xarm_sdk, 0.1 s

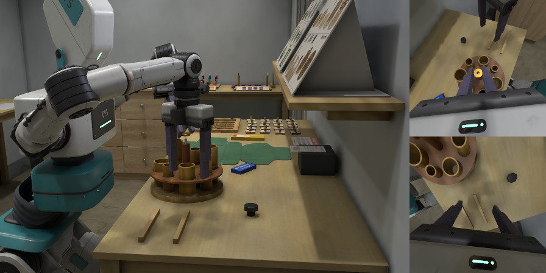R 428 -215 128, 0 -1 -100, 85 -53 0, 92. L 394 -14 187, 29 -50 -82, -86 -50 0, 25. Base. Camera 579 -1248 458, -10 97 -23, 99 10 -2
right.set_servo_cartesian([428.4, -214.8, 127.9, 179.9, 0.3, 57.9])
right.set_gripper_position(610)
left.set_servo_cartesian([393.9, -14.2, 187.2, -179.8, -35.3, -59.9])
left.set_gripper_position(163)
base.move(0.0, 0.0, 0.0)

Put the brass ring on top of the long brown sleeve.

right.set_servo_cartesian([428.2, -214.6, 127.7, 179.8, 0.4, 57.9])
left.set_servo_cartesian([393.7, -14.1, 185.6, -179.9, -34.9, -60.3])
left.set_gripper_position(103)
